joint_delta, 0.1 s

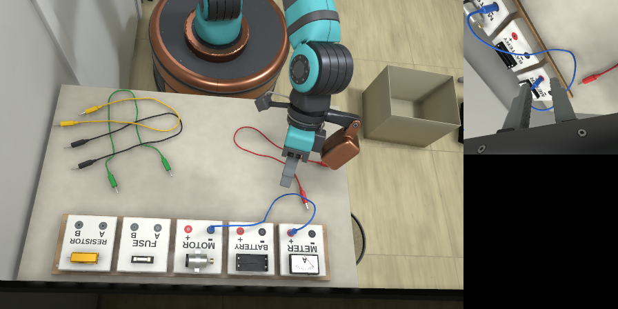R joints -34 4 102 -17 40 -49, 713 389 138, 57 16 -81, -82 1 -57, 25. Camera 983 293 789, -38 -3 -92, -37 92 12

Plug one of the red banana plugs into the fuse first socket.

R435537438443665316500
